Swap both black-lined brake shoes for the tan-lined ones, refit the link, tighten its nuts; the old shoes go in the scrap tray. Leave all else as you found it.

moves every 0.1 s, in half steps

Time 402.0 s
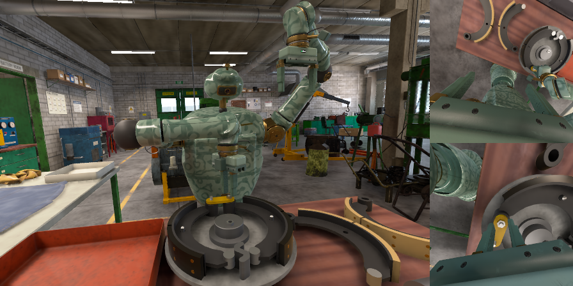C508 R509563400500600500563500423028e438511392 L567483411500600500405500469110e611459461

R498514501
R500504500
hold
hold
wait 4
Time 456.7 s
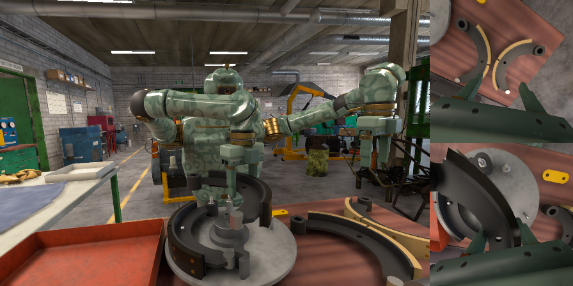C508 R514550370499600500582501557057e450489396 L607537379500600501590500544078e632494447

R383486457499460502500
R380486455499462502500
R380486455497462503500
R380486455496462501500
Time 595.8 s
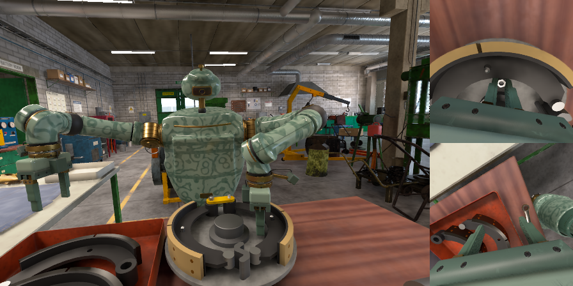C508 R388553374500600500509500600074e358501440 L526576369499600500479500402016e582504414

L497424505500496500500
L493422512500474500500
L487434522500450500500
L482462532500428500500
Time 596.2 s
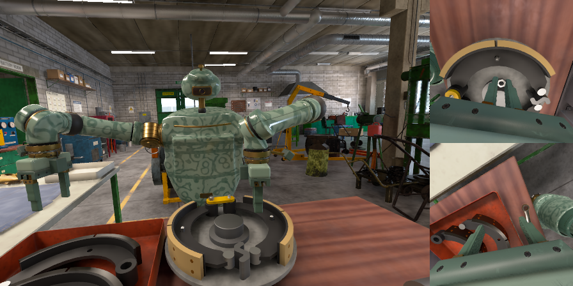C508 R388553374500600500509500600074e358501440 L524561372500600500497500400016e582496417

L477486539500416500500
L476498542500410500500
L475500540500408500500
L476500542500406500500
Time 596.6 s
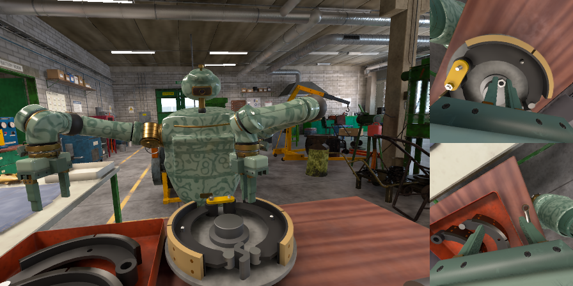C508 R388553374500600500509500600074e358501440 L520559380500600500558500419016e583496417

L474498542500406500500
L476498542498408501500
L476500542500408500500
L476500542500408500500
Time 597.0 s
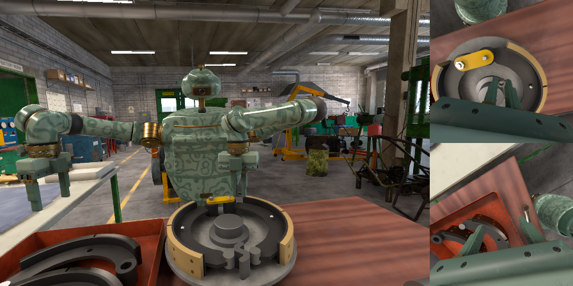C508 R388553374500600500509500600074e358501440 L514559389500600499596500474016e582498416

L475500540500408500500e492506494
L475498540500410500500e492504494
L477498539500414500500
L482502532500428500500
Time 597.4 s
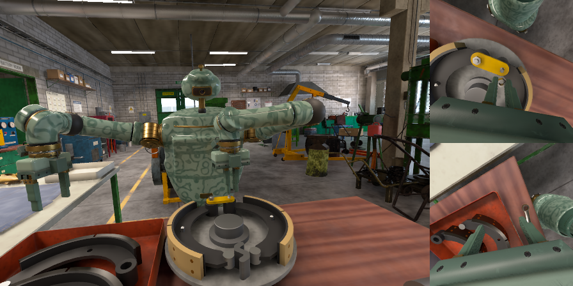C508 R388553374500600500509500600074e358501440 L510559398500600500592500538016e580500415

L485504523498446501500
L493510514500470500500
L498516507501488502500
hold
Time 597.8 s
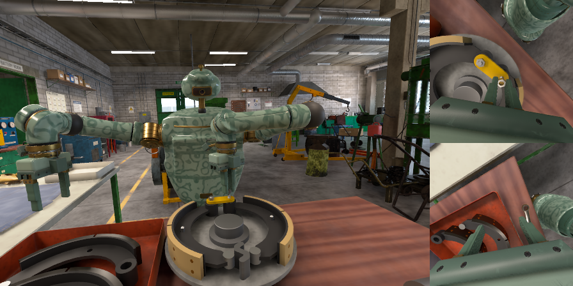C508 R388553374500600500509500600074e358501440 L508561401500600500579500561016e580503413

L500504500500500500500
hold
hold
hold
hold
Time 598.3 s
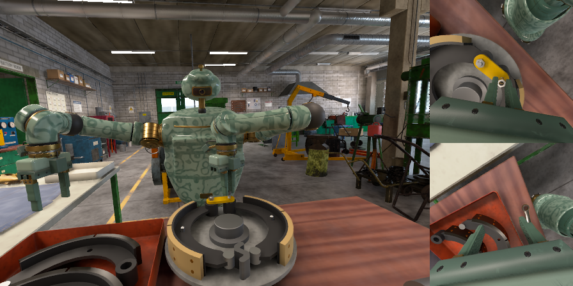C508 R388553374500600500509500600074e358501440 L508562401500600500579500561016e580503413

hold
L502500501
L502502501
L502506501
L501506502
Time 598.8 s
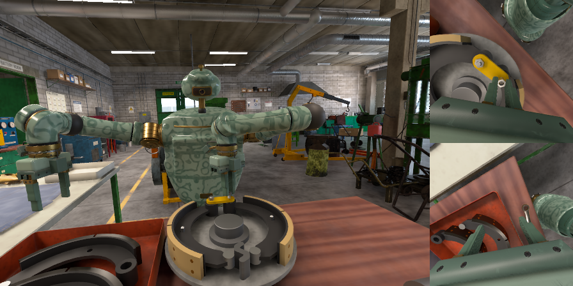C508 R388553374500600500509500600074e358501440 L508563401500600500579500561016e580504413

L501506502
L501506502
L501506502
hold
hold
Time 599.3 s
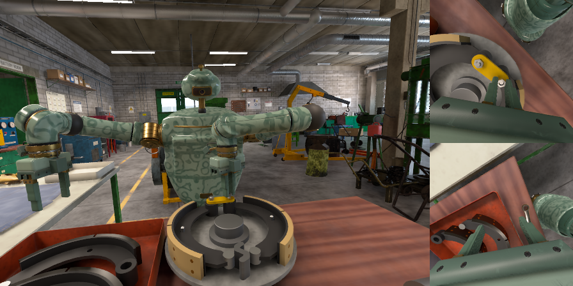C508 R388553374500600500509500600074e358501440 L508564401500600500579500561016e580504413

L501504502500544500500
L501504502502590499500
L500504500502610499500
L500504500500612500500
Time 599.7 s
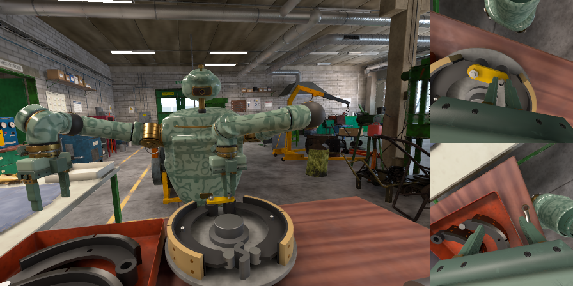C508 R388553374500600500509500600074e358501440 L508564401500600500599500514016e580502414

L500504500500612500500
L500504500502612499500
L500504500502610499500
L500504500502610499500
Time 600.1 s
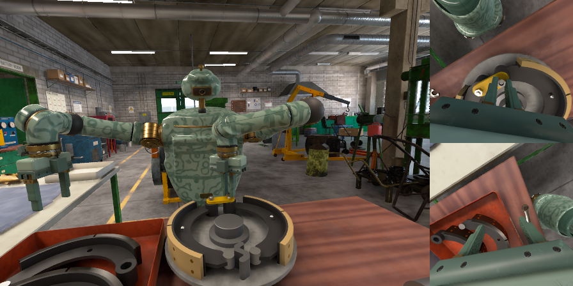C508 R388553374500600500509500600074e358501440 L508564401499600500578500438016e579498415

L500504500502612499500
L500504500500612500500
L500504500500612500500
L500504500502612499500
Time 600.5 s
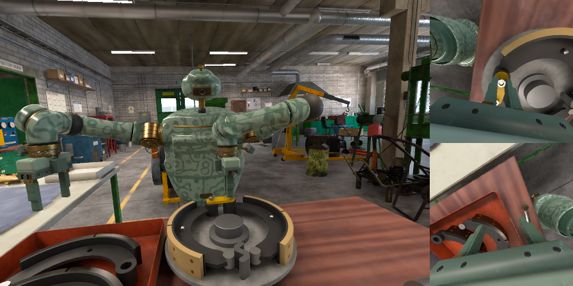C508 R388553374500600500509500600074e358501440 L508564401499600500508500400016e579496415

L498504501502612499500
L498504501499612498500
L500504500499612498500
L500504500500610500500
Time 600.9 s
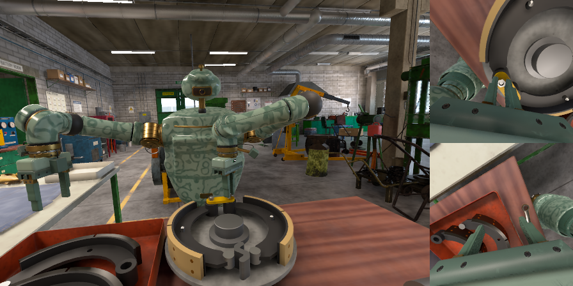C508 R388553374500600500509500600074e358501440 L508564401499600500433499426016e578493416

L500504500500610500500
L500504500499612498500
L498504501499612498500
L500504500499606498500
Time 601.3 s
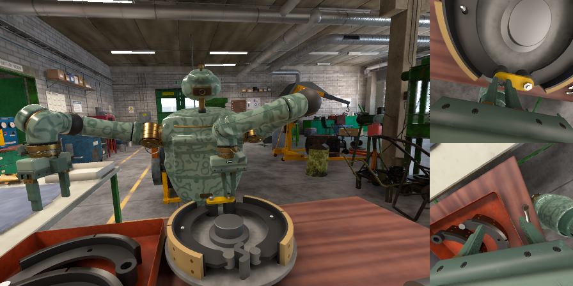C508 R388553374500600500509500600074e358501440 L508564401499600500400499497016e578491416

L500504500500580500500
L500504500500548500500
L500502500499522498500
L500502500499508498500
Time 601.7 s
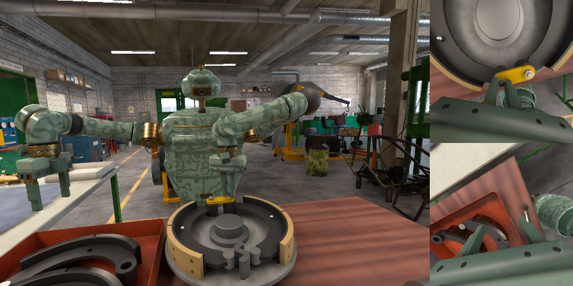C508 R388553374500600500509500600074e358501440 L508564401499600500407499537016e577490416

hold
hold
L500502500500500500510
L500500500500492500500
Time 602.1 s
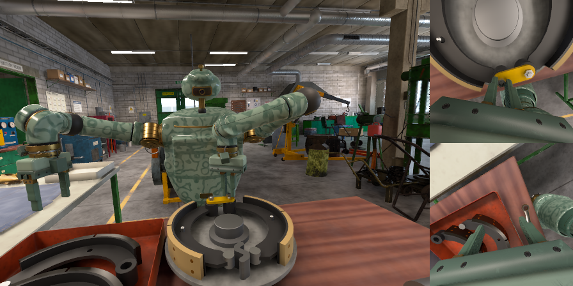C508 R388553374500600500509500600074e358501440 L508564401499600500407499538026e577490416

L501500502499454498500
L499498502499412498500
L499498502500392500500e502502499
L500498500498388501500
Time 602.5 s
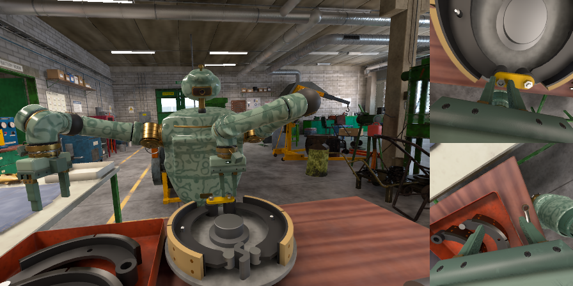C508 R388553374500600500509500600074e358501440 L508564401500600500401500485026e577491416

L502500499498386501500
L501500502500386500500
L501500502500386500500
L500498500500386500500
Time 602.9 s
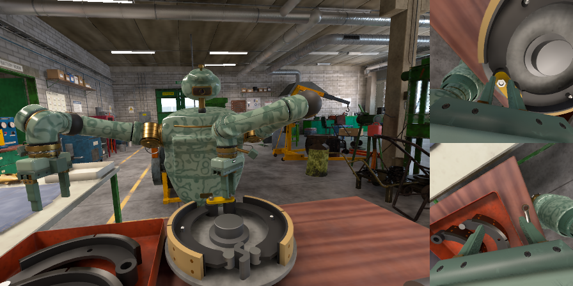C508 R388553374500600500509500600074e358501440 L508564401500600500445500416026e578493416

L501500502498386501500
L501500502498388501500
L500500500500388500500
L500500500500386500500
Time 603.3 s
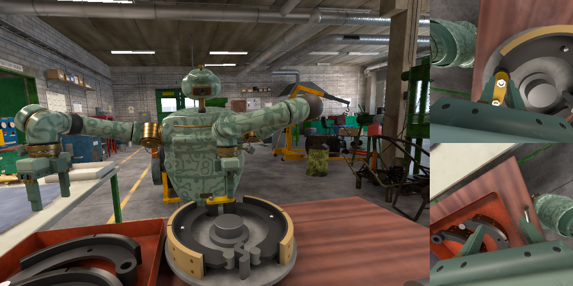C508 R388553374500600500509500600074e358501440 L508564401500600500525500403026e579496415

L501500502500386500500
L499498502498388501500
L501500502498386501500e499508498
L500500500500386500500
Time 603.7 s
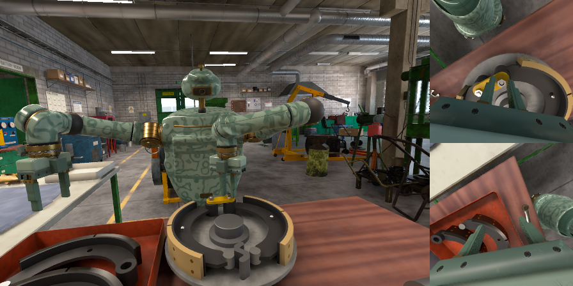C508 R388553374500600500509500600074e358501440 L508564401499600500589500454026e579499414

L501500502500386500500
L501498502500388500500
L501498502500388500500
L501500502500386500500
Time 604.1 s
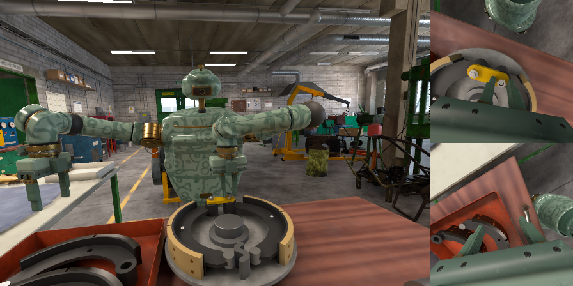C508 R388553374500600500509500600074e358501440 L508564401499600500594501535026e580503414

L500500500499386498500
L500500500499386498500
L501500502498388501500
L501500502498392501500
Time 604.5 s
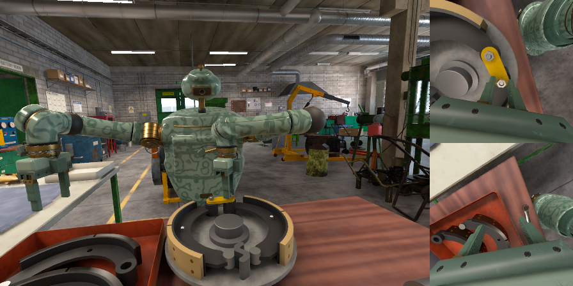C508 R388553374500600500509500600074e358501440 L508564401500600500536500593026e580507413

L501500502500410500500
L498500501500436500474
L498498501500466500500
L501498502500486500500
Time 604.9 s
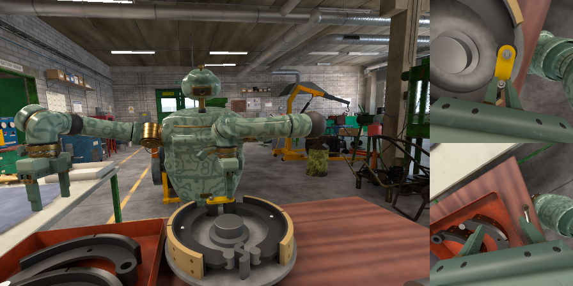C508 R388553374500600500509500600074e358501440 L508564401500600500488500599016e580510412

hold
hold
hold
hold
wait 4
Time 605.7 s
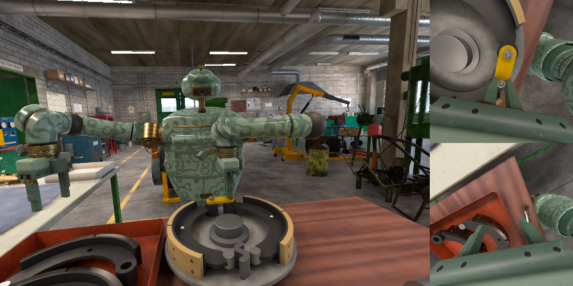C508 R388553374500600500509500600074e358501440 L508564401499600500486500599016e580510412

L501496502500548500500
L501496502500594500500
L501496502500612500500
L501496502500612500500
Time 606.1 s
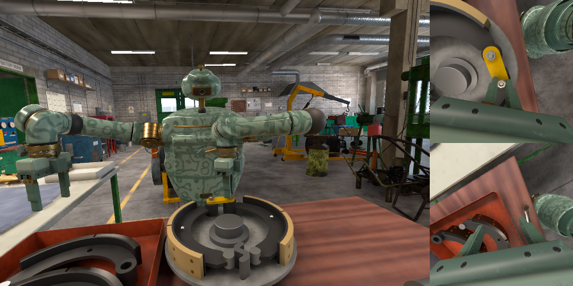C508 R388553374500600500509500600074e358501440 L508564401499600500549500587016e580507413

L501496502500614500500
L501496502500614500500
L500496500500612500500
L500496500500612500500
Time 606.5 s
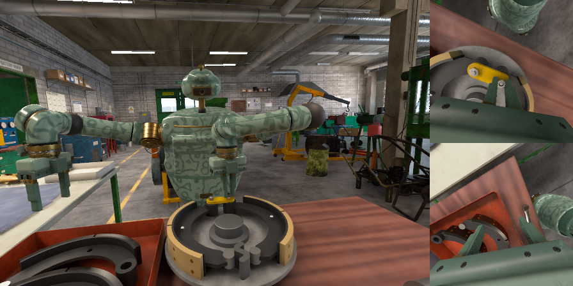C508 R388553374500600500509500600074e358501440 L508564401500600500597500523016e580503414

L500496500500614500500
L500496500500614500500
L500496500500614500500
L500496500500614500500
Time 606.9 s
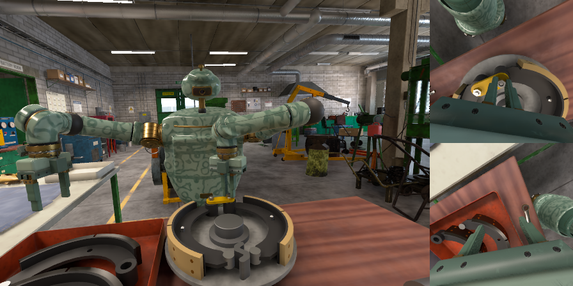C508 R388553374500600500509500600074e358501440 L508564401500600500582500442016e579499414

L500496500502612499500
L498496501502612499500
L498496501502614499500
L498496501502614501500
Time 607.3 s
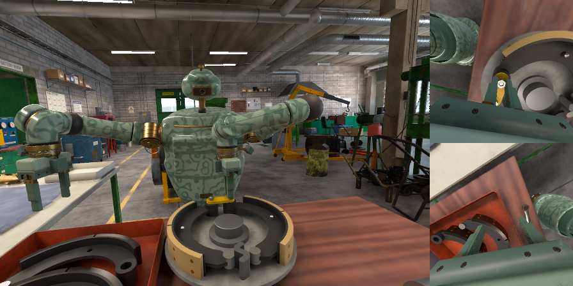C508 R388553374500600500509500600074e358501440 L508565401500600499512499401016e579496415

L498496501502614499500
L498496501502614499500
L499496502502614499500
L499496502502612499500
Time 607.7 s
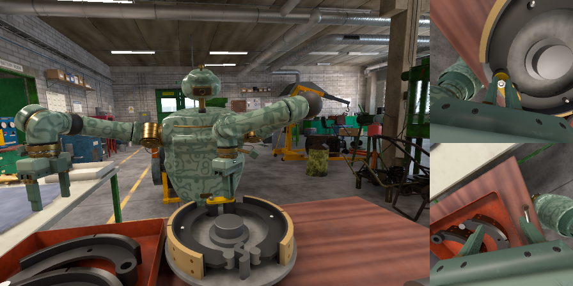C508 R388553374500600500509500600074e358501440 L508565401500600500434499425016e578494416

L499496502502612499500
L499496502502614499500
L499496502502614499500
L499496502500610500500
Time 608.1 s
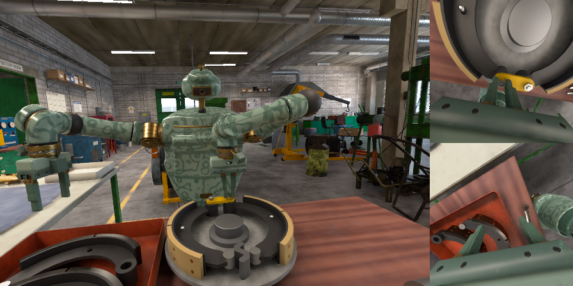C508 R388553374500600500509500600074e358501440 L508565401499600500400499498016e578492416

L499496502500590500500
L501496502500564500510
L501496502500534500500
L501498502499504498500e494490502
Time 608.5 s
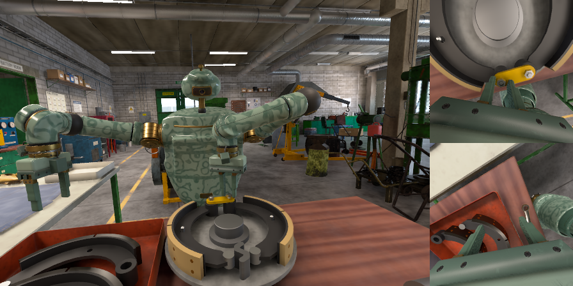C508 R388553374500600500509500600074e358501440 L508564401499600500407499537026e577490416

L501500502500456500500
L501498502500412500500
L501500502500390500500
L500500500500386500500
